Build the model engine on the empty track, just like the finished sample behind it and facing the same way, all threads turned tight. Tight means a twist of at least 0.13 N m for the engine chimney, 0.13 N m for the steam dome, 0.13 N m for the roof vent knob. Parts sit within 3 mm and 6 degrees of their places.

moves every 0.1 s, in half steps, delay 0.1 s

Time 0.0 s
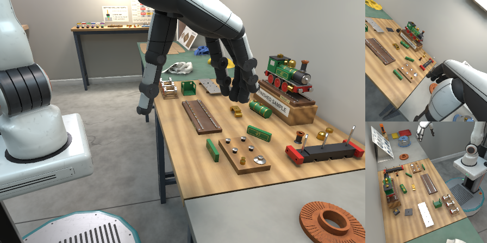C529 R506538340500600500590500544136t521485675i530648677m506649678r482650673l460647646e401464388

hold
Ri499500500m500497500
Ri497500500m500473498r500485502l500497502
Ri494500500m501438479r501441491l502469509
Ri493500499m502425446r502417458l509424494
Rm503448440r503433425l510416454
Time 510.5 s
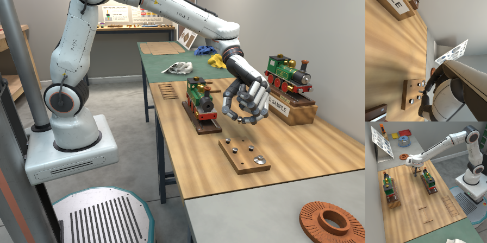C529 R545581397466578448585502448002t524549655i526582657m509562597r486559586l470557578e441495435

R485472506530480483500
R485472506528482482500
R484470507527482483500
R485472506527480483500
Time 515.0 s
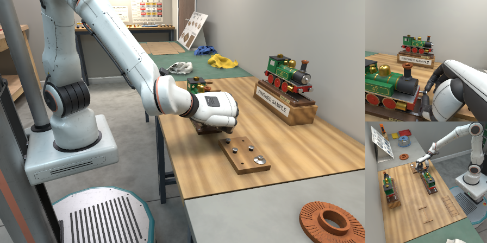C529 R532592415517582555596473510002t524549655i526582657m509562597r486559586l470557578e423490420

hold
R499498504
R498498509
R497498510
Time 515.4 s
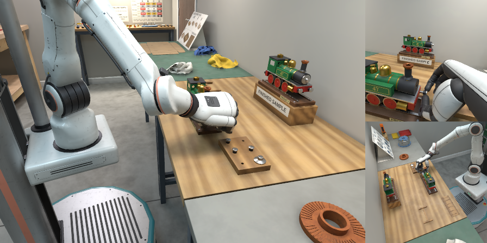C529 R532592415517582555596473510002t524549655i526582657m509562597r486559586l470557578e423490420

R497498510
R499498507
R502500504
R504500501
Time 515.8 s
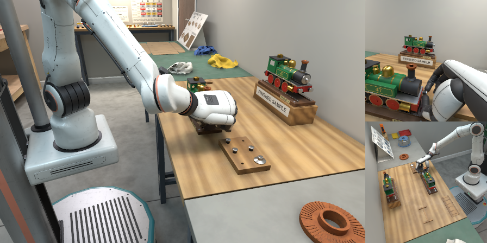C529 R532592417517582555596473510002t524549655i526582657m509562597r486559586l470557578e422490421

hold
R502498501
R500498503
hold
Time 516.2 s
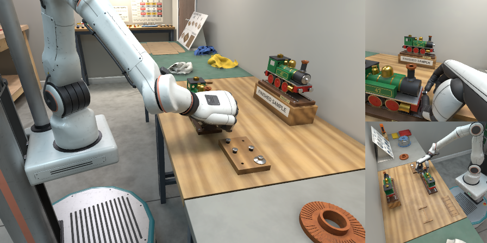C529 R533592417517582555596473510002t524549655i526582657m509562597r486559586l470557578e423490420

hold
hold
Rt500501500i500499500
Rt500499500i500499500
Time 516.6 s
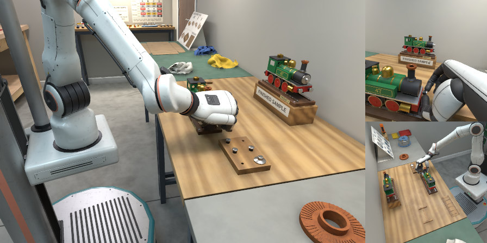C529 R533592417517582555596473510002t524549655i526582657m509562597r486559586l470557578e423490421

Ri500501500
Rt500498500i500502500
Rt500498500i500503500
Rt500497500i499503500
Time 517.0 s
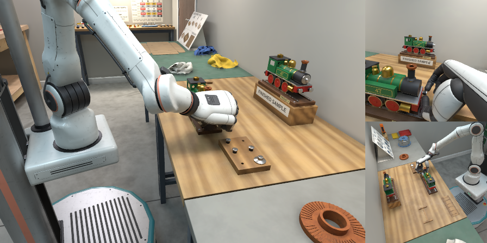C529 R533592417517582555596473510005t523547655i525584657m509562597r486559586l470557578e423490421

Rt500497500i499505500m500500503r500499503l500499502
Rt501498500r500498504l500498504
Ri500503499m500500503r500498504
Ri500501499m500500503r500500503l500500502
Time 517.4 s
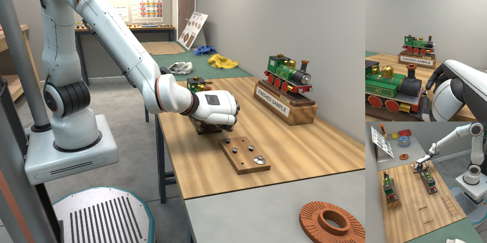C529 R533592417517582555596473510010t524544655i525589657m509562600r486557590l469555582e423490421

Rm500500503r500500503l501500503
Rm500500503
R501498490m500500503r500500502
R505496473502502501500
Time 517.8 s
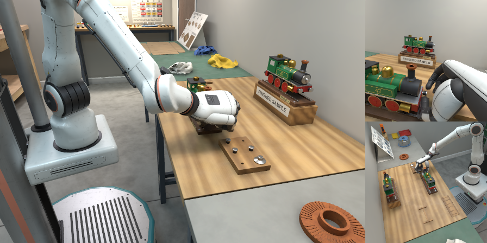C529 R533592417517582555596473510011t524544655i525590656m509562604r486557593l470555584e423490421

R505494465509508505500
R505488473518514510500
R505484478523516514500
R504482480526518516500
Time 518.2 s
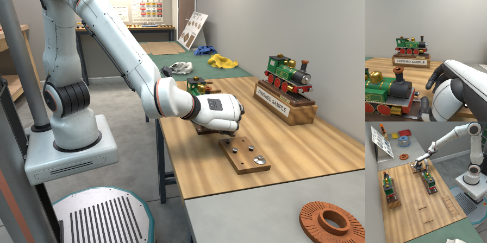C529 R534589411517577561597478501011t524544655i525590656m509562605r486557594l470555585e425490418

R504482480526520516500
R504482480524520518500
R504484480526522516500
R503484481526522516500
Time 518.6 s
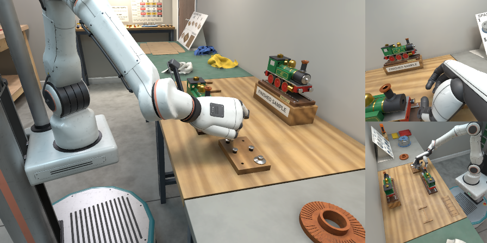C529 R535585407518566573598492483011t524544655i525590656m509562605r486557594l470555585e425491416

R503482481526520516500
R503480481526520516500
R503482481527520515500
R503484481527520515500
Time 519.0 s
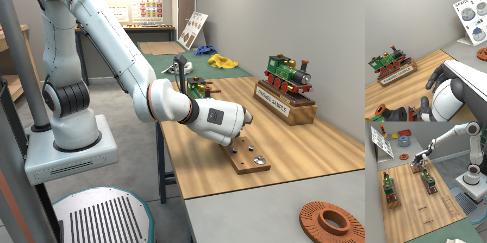C529 R536581403523553582594509468011t524544655i525590656m509562605r486557594l470555585e425491415

R503486481527518515500
R501484483527518515500
R501486483526520516500
R503486484527520517500
